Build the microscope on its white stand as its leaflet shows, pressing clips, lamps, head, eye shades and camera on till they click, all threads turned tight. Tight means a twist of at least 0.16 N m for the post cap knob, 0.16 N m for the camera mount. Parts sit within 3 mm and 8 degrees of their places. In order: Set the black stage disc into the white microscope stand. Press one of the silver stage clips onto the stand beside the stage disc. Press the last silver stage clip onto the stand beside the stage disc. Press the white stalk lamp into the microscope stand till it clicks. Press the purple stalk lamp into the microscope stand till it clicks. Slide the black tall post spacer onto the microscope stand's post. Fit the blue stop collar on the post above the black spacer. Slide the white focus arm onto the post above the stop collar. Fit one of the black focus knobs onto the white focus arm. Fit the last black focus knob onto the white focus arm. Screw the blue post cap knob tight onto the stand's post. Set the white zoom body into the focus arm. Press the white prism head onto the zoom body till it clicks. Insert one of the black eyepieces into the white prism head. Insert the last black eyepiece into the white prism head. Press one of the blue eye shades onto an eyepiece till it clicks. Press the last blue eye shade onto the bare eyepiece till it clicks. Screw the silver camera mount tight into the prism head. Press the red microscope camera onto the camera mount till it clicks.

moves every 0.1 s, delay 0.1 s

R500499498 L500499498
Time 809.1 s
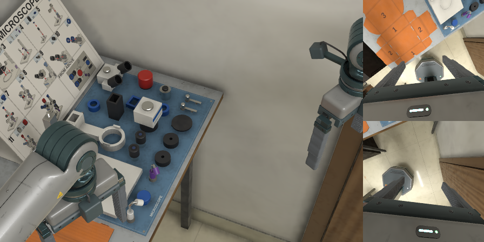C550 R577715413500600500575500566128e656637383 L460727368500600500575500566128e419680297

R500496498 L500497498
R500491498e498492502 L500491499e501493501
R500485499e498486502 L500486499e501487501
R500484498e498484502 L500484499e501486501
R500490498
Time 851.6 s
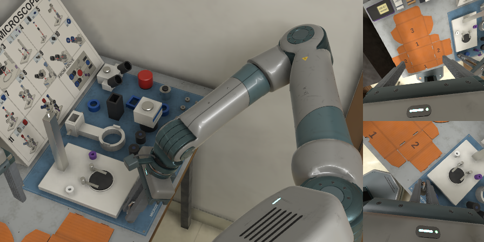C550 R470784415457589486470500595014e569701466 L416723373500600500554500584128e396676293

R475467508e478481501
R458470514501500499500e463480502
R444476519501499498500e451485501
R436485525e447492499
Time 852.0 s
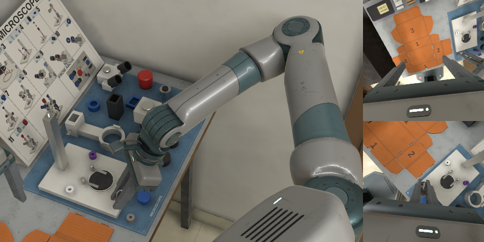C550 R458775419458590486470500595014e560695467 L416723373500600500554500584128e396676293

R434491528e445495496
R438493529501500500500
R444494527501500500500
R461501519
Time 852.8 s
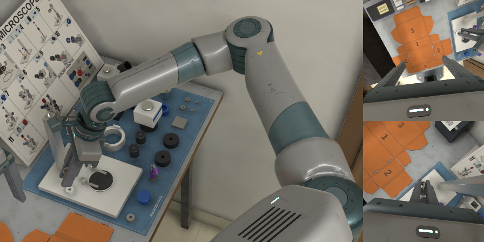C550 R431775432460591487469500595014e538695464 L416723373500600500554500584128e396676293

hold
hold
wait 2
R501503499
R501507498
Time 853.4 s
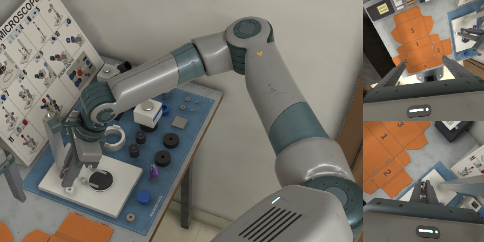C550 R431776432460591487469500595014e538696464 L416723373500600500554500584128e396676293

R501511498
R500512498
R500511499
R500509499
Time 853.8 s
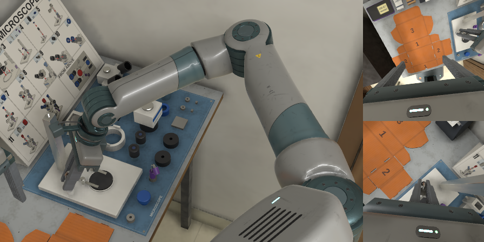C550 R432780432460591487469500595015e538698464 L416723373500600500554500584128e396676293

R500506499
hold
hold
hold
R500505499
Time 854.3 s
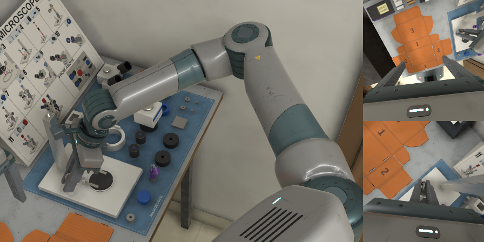C550 R432781432460591486469500595014e538699464 L416723373500600500554500584128e396676293

R499508499
R498511499
R498514499
R498515499
Re493505498
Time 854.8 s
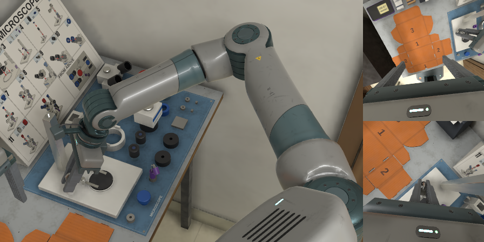C550 R432781432460590486469500595014e538699464 L416723372500600500554500584128e396676293

hold
R498514499
hold
hold
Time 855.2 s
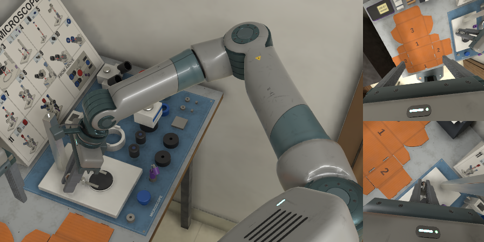C550 R432781432460591486469500595014e537698464 L416723372500600500554500584128e396676293

R498510499
R499506499
R500501499
R500498499
R500497499
hold
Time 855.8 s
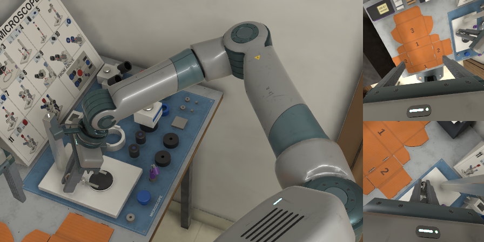C550 R432781432460591486468501595014e538698464 L415723373500600500554500584128e396676293

hold
hold
hold
R500498499500500500516
hold
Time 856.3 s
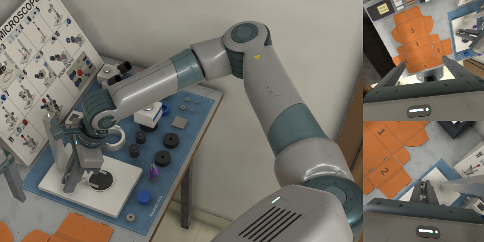C550 R432781432460591486468500595015e538698464 L415723373500600500554500584128e396676293

R501494499
R501486498
R501473498
R501462498
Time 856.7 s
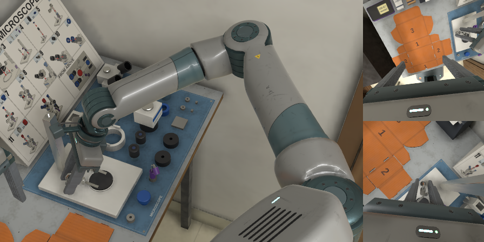C550 R432779432460591486468501595030e538697464 L416723373500600500554500584128e396676293

R501455499500501500500e502478501 Le500503501
R504454500500503500500e505475501
R510460502500510500500e511478502
R517469504500517500500
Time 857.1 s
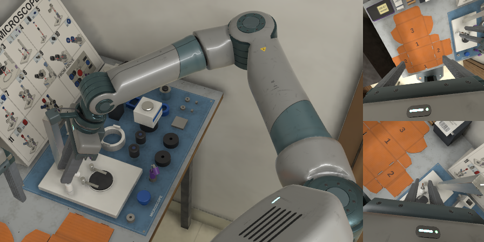C550 R432765432460591487470500595030e541689465 L416723373500600500554500584128e396676293

R523479505500522500500
R527486507500524500500
R530490507500525501500
R531493508500525501500
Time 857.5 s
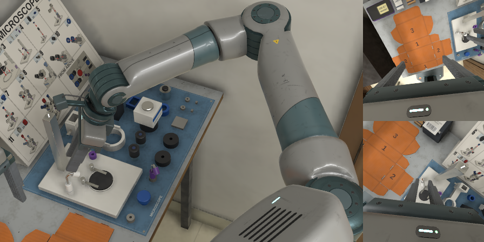C550 R440758434458591497494500600030e549686466 L416723373500600500554500584128e396676293

R532495507500525500500
R532497508500525500500
R533498507500525500500
R533499507500525500500
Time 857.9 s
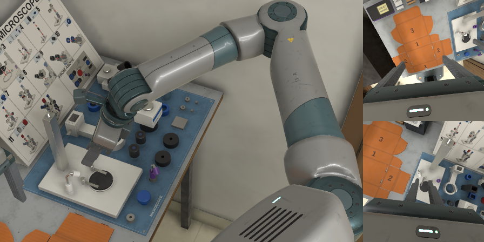C550 R450756437458590509523501597030e556686467 L416723373500600500554500584128e396676293

R533500507500525500500e515499501
R533501508500525500500
R533502508500525500500
R534503507500526500500
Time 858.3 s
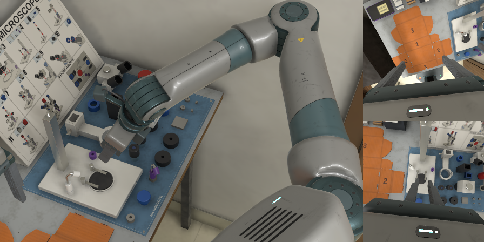C550 R461757440462590521550501587030e561686467 L416723373500600500554500584128e396676293

R534504507500526500500
R534505507500525500500
R533507507500525500500
R532510506500525500500
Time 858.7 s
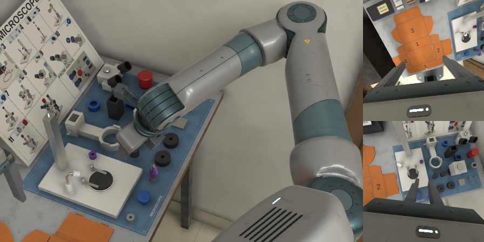C550 R472758443469590531573501569030e565688467 L416723373500600500554500584128e396676293

R529514505500524500500
R524516504501522500500e497507501
R517516503501516500500e493507500
R510515501501510500500e494506500
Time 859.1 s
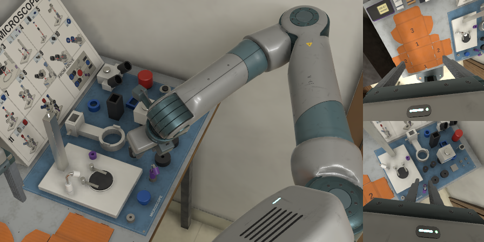C550 R481763445478590538588502547030e565691467 L416723373500600500554500584128e396676293

R504510499500505500500
R502505499
hold
hold
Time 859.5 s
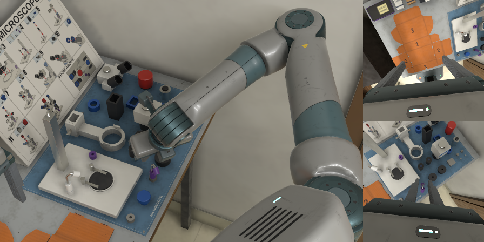C550 R483767446481590539591502541030e565692467 L416723373500600500554500584128e396676293

hold
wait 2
R500504499501499500500
R500511499501497500500
R500523499
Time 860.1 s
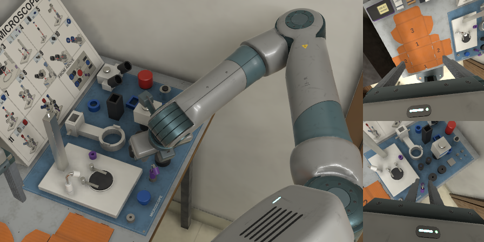C550 R483768446480590540591501542030e564693467 L416723373500600500554500584128e396676293

R500533499
R501539499
R501539498e492517499
R501531498
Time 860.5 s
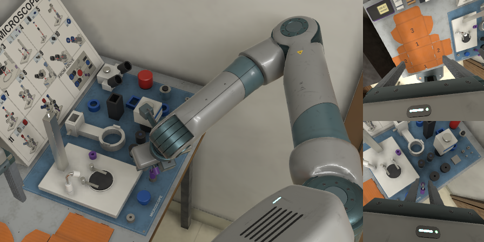C550 R483780446480590540590501543030e563698467 L416723373500600500554500584128e396676293

R500521498
R501512499
hold
hold
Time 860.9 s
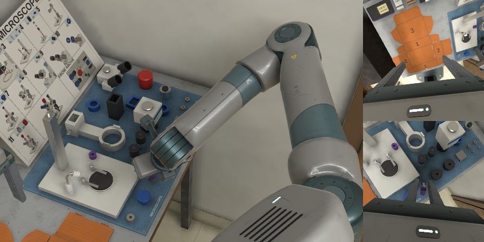C550 R483786446480590540590501544030e562701467 L416723373500600500554500584128e396676293

R500499499500500500470
hold
hold
hold
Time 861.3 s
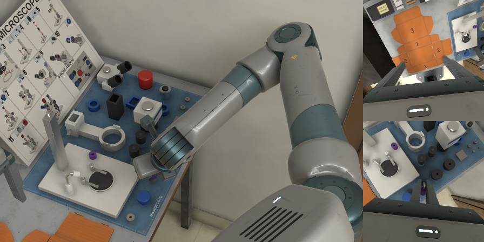C550 R483786446480590540590501544014e562701467 L416723373500600500554500584128e396676293

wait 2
R500492498
R498484499
R488473502
R475466507
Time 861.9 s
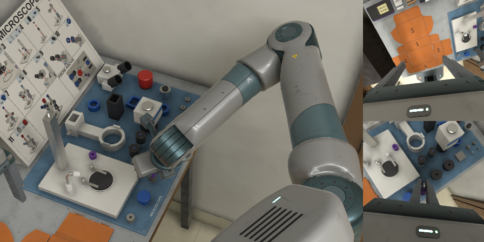C550 R482782446480590539590501544014e562699467 L416723373500600500554500584128e396676293

R458468512500500499500
R444476517500499499500e455485498
R435485521500499499500
R432491524500499499500
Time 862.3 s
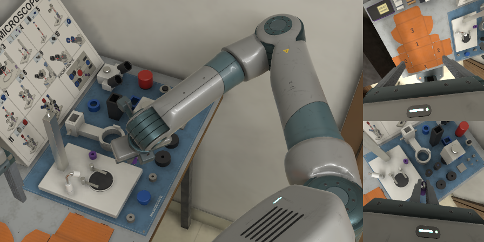C550 R465774451481590539590500544014e550694466 L415723373500600500554500584128e396676293

R435493524
R442494522499499500500e454498491
R459501515e468500493
R476507508
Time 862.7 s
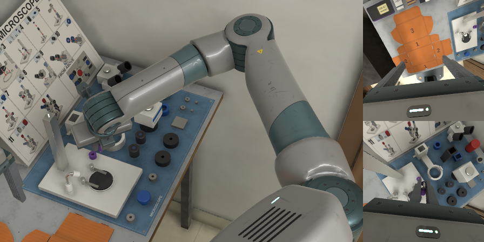C550 R446773459482591538590499545014e536693464 L415723373500600500554500584128e396676293

R491509503
R498506500
hold
hold
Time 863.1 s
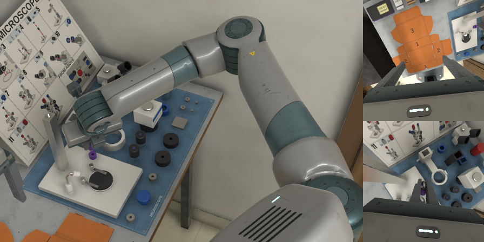C550 R443775460481591538589500545014e534694463 L416723373500600500554500584128e396676293

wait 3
R501503499
R500507498501499500500
R500511498
R500512498
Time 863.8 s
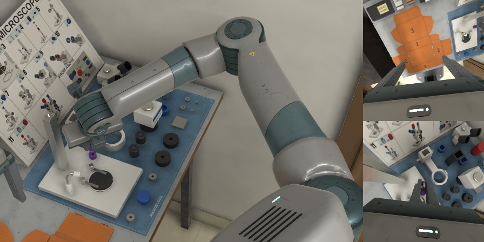C550 R443777460481591538589500545014e534696463 L416723373500600500554500584128e396676293

R501512499
R501509499
R501506499
hold
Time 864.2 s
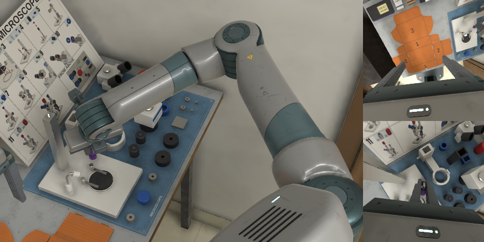C550 R443781460481590538589500546014e533698463 L416723373500600500554500584128e396676293

hold
hold
R500505500
R500508500
R500511501
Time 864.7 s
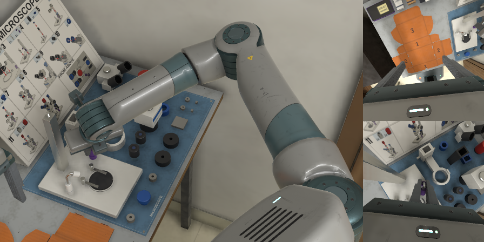C550 R443781460481590538589500546014e533698463 L416723372500600500554500584128e396676293

R500514502
R500514502
R500514502
hold
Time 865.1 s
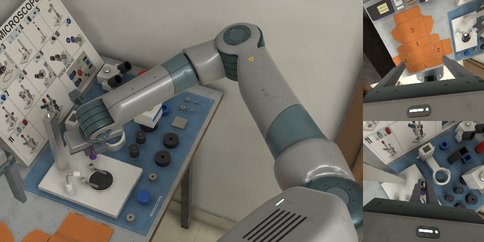C550 R443781460481591538589500546015e533698463 L416723372500600500554500584128e396676293

hold
R500510501
R500506501
R501501500
R501498499
R501497499
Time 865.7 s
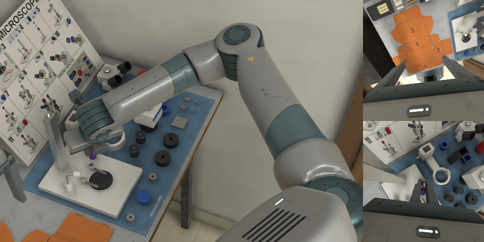C550 R443781460481591538589500546015e533698463 L415723373500600500554500584128e396676293

hold
hold
hold
hold
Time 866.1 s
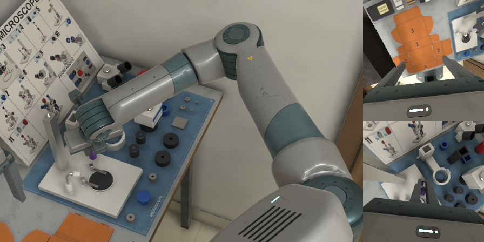C550 R443781460481591538589500546015e534698463 L415723373500600500554500584128e396676293

R500498499500500500516
hold
R501494499e498495500
R501486499
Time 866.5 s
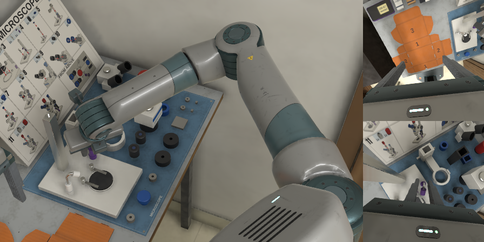C550 R443781460481591537589500546031e534698463 L416723373500600500554500584128e396676293

R500474499
R500463499
R500456499
R502453502501498500500e505477501
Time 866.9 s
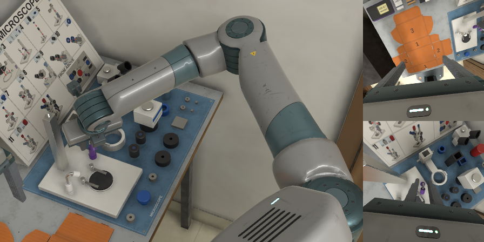C550 R443771460481591538589500546031e535693464 L416723373500600500554500584128e396676293

R504457513501492501500
R508465527502485502522
R511476541503480502500
R514486549503477503500
